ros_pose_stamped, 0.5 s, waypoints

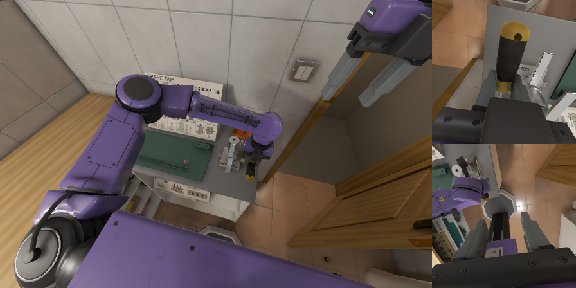R 397 -159 502, 0 1 -100, -1 -100 -1, 55. L 430 -56 142, -2 1 -100, 3 100 1, 27. Base. Head 14 54. Camera 121 17 660, 56 14 -81, 25 -97 0
right_pose: {position: {x: 0.3968, y: -0.1589, z: 0.5015}, orientation: {x: -1.000, y: 0.007, z: 0.002, w: 0.004}}
right_gripper: {position: 0.0549}
left_pose: {position: {x: 0.4297, y: -0.0556, z: 0.1416}, orientation: {x: -0.013, y: -1.000, z: -0.006, w: 0.011}}
left_gripper: {position: 0.0272}
base: {forward: 0.0000, left: 0.0000, turn_left: 0.000}
head: {pan: 0.248, tilt: 0.951}

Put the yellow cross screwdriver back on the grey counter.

right_pose: {position: {x: 0.3971, y: -0.1584, z: 0.5014}, orientation: {x: -1.000, y: 0.007, z: 0.002, w: 0.004}}
left_pose: {position: {x: 0.4275, y: -0.0751, z: 0.0233}, orientation: {x: -0.026, y: -1.000, z: -0.003, w: 0.001}}
left_gripper: {position: 0.0175}
base: {forward: -0.0001, left: -0.0001, turn_left: 0.000}
head: {pan: 0.246, tilt: 0.950}
